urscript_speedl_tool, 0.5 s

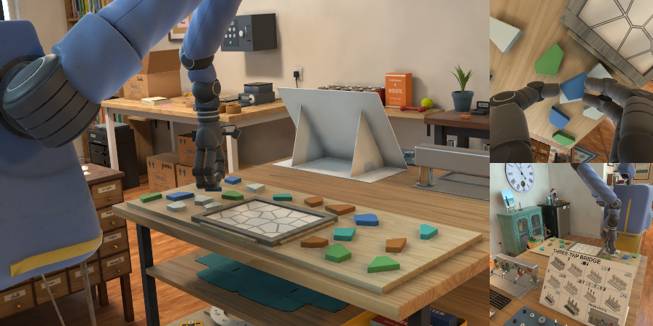R -112 436 1627, 0 100 -1, -28 -1 -96, 37, tips 0 -30 159, 15 30 160, -15 29 160. Camera 1341, -1 23 97, 100 6 0

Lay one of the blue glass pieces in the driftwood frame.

speedl(in_tool([0.035, 0.127, 0.004, -0.01, 0.01, -1.80]), a=5)
rq_move(218)
set_thumb([0.000, 0.000, 0.000])
set_index([0.000, 0.000, 0.000])
set_middle([0.000, 0.000, 0.000])
